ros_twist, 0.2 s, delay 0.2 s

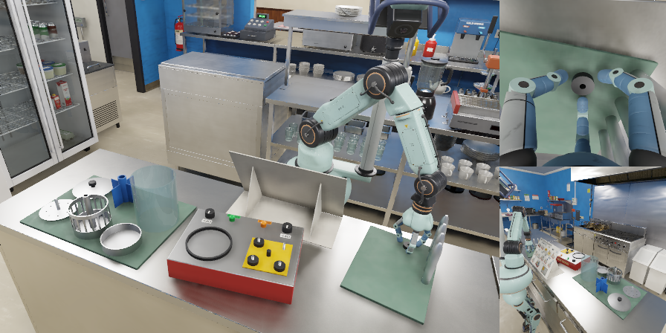R 233 414 26, 0 0 -100, 46 89 0, 48, tips 0 -32 147, 28 16 147, -27 16 147. Base. Camera 1302 254 852, -80 -33 -50, -40 91 3

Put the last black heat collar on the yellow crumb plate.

twist: {linear: {x: 0.000, y: 0.000, z: 0.000}, angular: {x: 0.00, y: 0.00, z: 0.00}}
gripper: {position: 0.031}
thumb: {thumb_x: 0.000, thumb_y: 0.019, thumb_z: 0.000}
index: {index_x: -0.018, index_y: -0.004, index_z: 0.000}
middle: {middle_x: 0.016, middle_y: -0.009, middle_z: 0.000}
cmd_vel: {linear: {x: 0.000, y: 0.000}, angular: {z: 0.00}}
